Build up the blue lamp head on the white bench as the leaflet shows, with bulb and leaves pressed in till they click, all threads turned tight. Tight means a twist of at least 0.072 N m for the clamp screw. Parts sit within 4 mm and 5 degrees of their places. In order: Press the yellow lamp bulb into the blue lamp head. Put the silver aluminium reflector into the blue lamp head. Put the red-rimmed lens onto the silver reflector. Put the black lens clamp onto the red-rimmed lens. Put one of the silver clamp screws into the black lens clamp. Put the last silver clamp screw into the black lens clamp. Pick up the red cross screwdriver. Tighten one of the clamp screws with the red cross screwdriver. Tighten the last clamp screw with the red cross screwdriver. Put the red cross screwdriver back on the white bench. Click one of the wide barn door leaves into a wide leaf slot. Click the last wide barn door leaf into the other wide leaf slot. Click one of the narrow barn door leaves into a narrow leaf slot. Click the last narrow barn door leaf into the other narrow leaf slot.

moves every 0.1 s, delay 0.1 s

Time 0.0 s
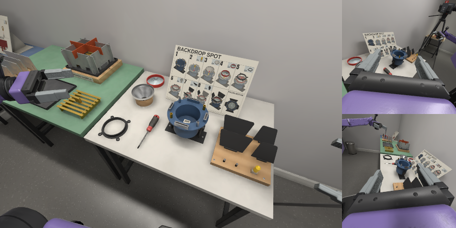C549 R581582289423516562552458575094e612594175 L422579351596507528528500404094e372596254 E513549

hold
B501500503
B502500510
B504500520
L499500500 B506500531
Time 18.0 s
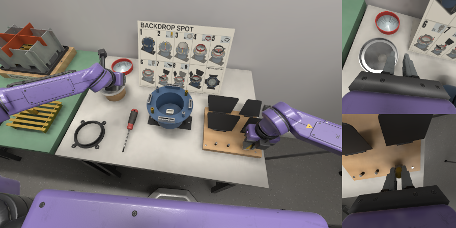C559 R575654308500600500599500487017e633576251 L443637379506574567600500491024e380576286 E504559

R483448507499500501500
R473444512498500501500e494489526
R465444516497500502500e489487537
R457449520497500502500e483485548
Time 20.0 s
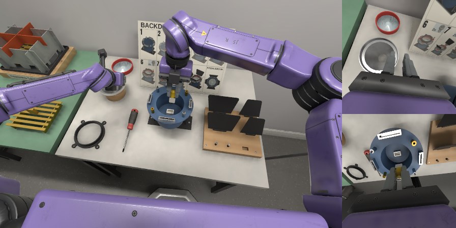C559 R500618341493599488599506486017e578565306 L443637379506574567600500491024e381576286 E504559

R499543501
R501528500
hold
R501505500
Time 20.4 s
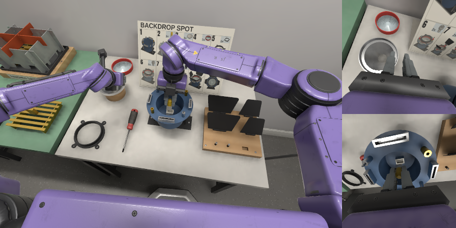C559 R498633342492599489599506486017e576573307 L443637379506574567600500491024e380576286 E504559

hold
hold
hold
R500502501499501500500
R501505502
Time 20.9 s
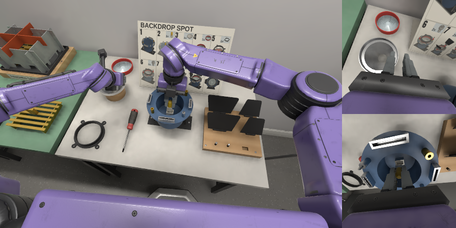C559 R498634342492599489599507486017e576574307 L443637379506574567600500491024e380576286 E504559

R501507502
R501507501
hold
R501503500
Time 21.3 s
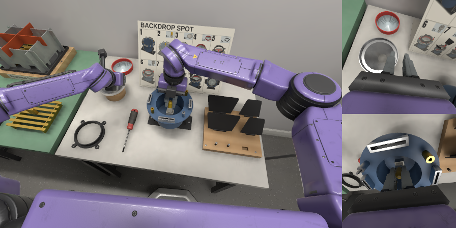C559 R499636343492599488599506485017e576575307 L443637379506574567600500491024e380576286 E504559

R502501501
R502501502501500500500
R501501501503500498500
R500501499506500496500
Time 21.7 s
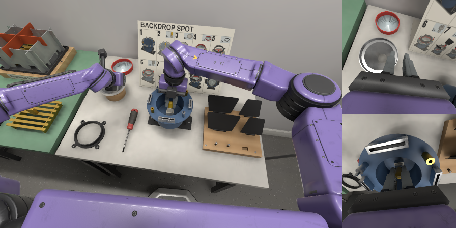C559 R499637343492599488599506485017e576575307 L443637379506574567600500491024e380576286 E504559

R498502498509500494500
R498502497510500493500e496496502
R498502498
R499502499504500497500
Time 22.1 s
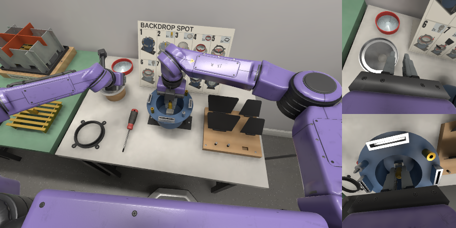C559 R499637343497600496599502486017e575574308 L443637379506574567600500491024e380576286 E504559

hold
hold
hold
R500504500
R500508500
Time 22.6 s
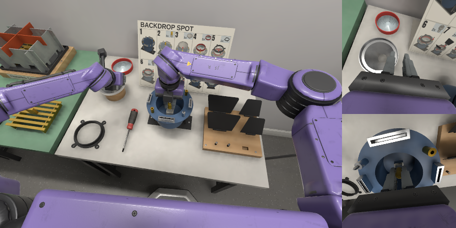C559 R498637342500600500599500486017e574573308 L443637379506574567600500491024e380576286 E504559

R500511500
R500513500
R500512500
hold
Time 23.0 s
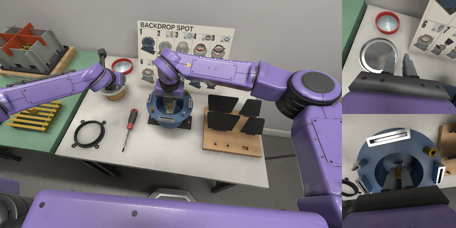C559 R498638343500600501599500486017e574574308 L443637379506574567600500491024e380576287 E504559

R500503500
R500498500
R500497500
hold
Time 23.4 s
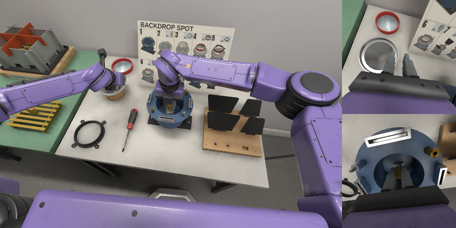C559 R498639342500600500599500486017e574574308 L443637379506574567600500491024e380576286 E504559

hold
hold
R500499499
hold
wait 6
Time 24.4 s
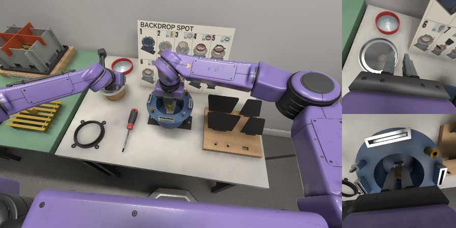C559 R498639342500600500599500486017e574574307 L443637378506574567600500491024e380576286 E504559

R500500500500500500517
hold
hold
hold
hold
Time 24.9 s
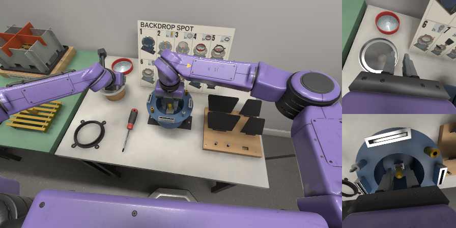C559 R498639342500600500599500486034e574574308 L443637379506574567600500491024e380576286 E504559

hold
R500487500 L501508503
R501473500 L502515505
R503460501503499500500 L502522508
R508456502508497499500 L502522508
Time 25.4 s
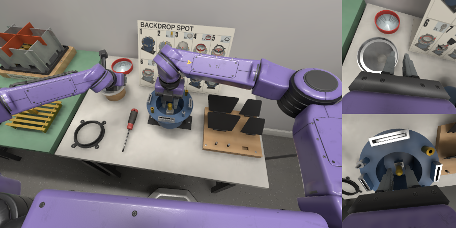C559 R499634342500600500599500486034e575572308 L443640380506574567600500492024e381577287 E504559

R519457503513494498500 L502519507
R531459504518492498500 L502514505
R543466505520491498500 L501509503
R551473504521491499500
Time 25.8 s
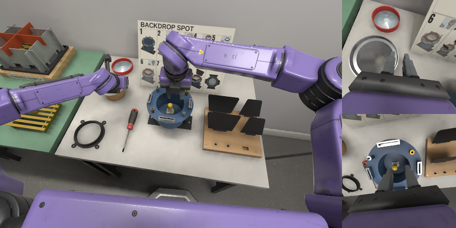C559 R505620343501599516600500492034e581563305 L444646382506574567600500491024e383579289 E504559

R555481504521491499500
R556487504521490499500 L500500500500500500476
R557491504522490500500
R557494504522490501500
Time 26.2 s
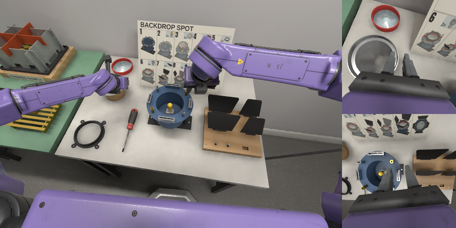C559 R523614345498592539600500504034e600559296 L444647382506574567600500491009e383579290 E504559

R557497503522491502500
R556501503521491502500
R554505503521491502500
R551508503520491503500
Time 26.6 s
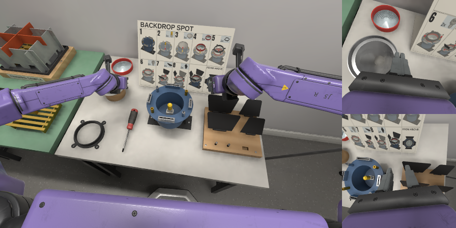C559 R541613347490579560599501515034e620563279 L444647382506574567600500491002e383579290 E504559

R542511502517492503500
R532512501514494502500
R518509500
hold
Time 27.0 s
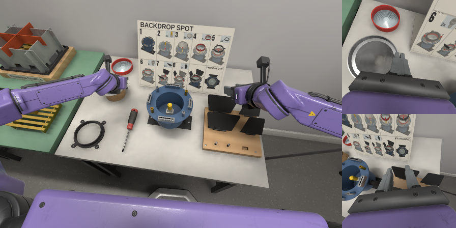C559 R555616348482566573597500523034e631571259 L443647382506574567600500491002e383579290 E504559

hold
hold
R500500500500500501500
hold
hold
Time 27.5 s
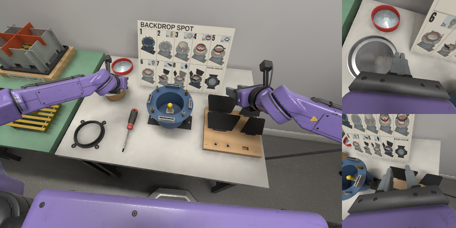C559 R556617348482565574597500524034e632572256 L444647382506574567600500491002e383579290 E504559

hold
L500488500
L500477500
L500466500
